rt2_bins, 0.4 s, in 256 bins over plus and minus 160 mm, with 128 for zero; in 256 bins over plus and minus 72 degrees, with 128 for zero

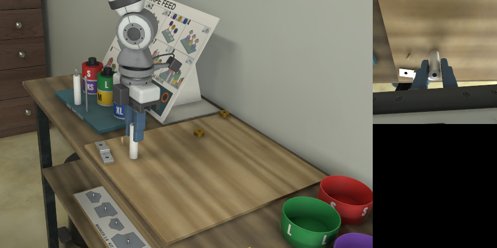R 408 -272 888, -1 0 -100, 8 -100 0, 20. Camera 41 -984 1319, 51 73 -45, 84 -54 7

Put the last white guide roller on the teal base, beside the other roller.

0 128 128 134 128 128 128 228
